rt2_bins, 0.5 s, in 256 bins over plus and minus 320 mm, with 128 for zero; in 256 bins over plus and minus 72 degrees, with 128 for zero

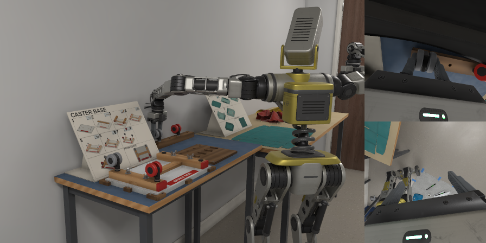R 292 -408 319, 0 0 -100, 0 -100 0, 110. L 416 606 73, 5 5 -100, 76 -66 0, 41. Base. Camera -1447 664 506, 98 -10 -19, -11 -99 0

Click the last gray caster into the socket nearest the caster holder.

0 128 128 128 128 128 128 0 110 116 151 130 126 128 183 128 128 128
